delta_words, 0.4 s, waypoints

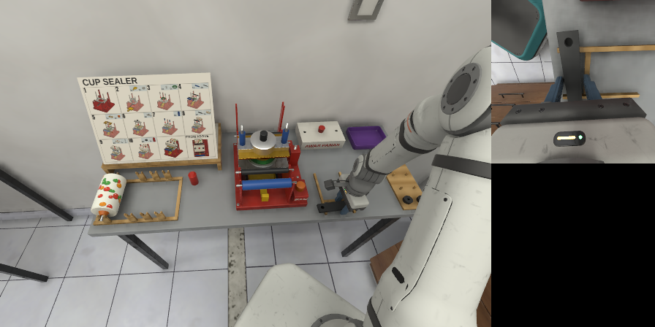R 333 716 350, 0 100 1, -13 -1 99, 40. Base. Head 36 53. Camera 736, 0 80 60, 100 0 0

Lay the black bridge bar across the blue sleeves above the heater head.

R right 0 close 24 B500500500
